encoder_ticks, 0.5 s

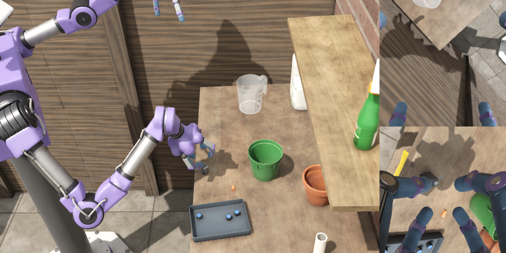R joints 16 31 114 76 -123 95, 610 -368 111, 45 5 -89, 70 -64 32, 53, tips 0 -36 179, 37 0 178, 0 37 178, -37 0 179. L joints 101 -15 31 75 -159 151, 756 39 521, 24 -10 -97, -44 -90 -2, 195, tips 0 110 179, 110 0 179, 0 -110 179, -110 0 179. Camera 214 -1439 1268, 24 71 -66, 91 -40 -9
2227,2400,3345,2917,649,3130,53,0,-36,179,37,0,178,0,37,178,-37,0,179,3199,1873,2400,2896,241,3770,195,0,110,179,110,0,179,0,-110,179,-110,0,179

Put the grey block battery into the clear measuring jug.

2215,2337,3273,2794,746,3018,53,0,-36,178,36,0,178,0,37,178,-37,0,179,3199,1873,2400,2897,241,3771,195,0,110,179,110,0,179,0,-110,179,-110,0,179
